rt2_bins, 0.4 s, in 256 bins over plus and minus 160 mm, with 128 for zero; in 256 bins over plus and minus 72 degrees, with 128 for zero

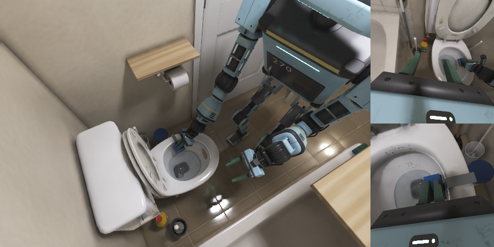R 548 -251 382, 65 -15 -75, -22 -97 1, 9. L 519 111 701, 70 -33 -64, -43 -90 0, 60. Base. Camera 806 150 1505, -31 -39 -87, -77 64 -1

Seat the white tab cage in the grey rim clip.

0 128 127 140 128 128 128 235 128 128 128 128 128 128 116 128 128 128
